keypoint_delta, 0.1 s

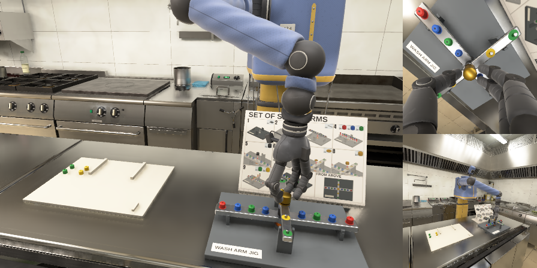R 234 433 672, -1 100 0, 83 0 56, 33, tips 0 -29 177, 15 27 178, -15 27 178. Base. Camera 565, 0 36 93, 100 0 0

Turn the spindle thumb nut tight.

R500500499515499479484499520t500500500i500500500m500500500 B500500500
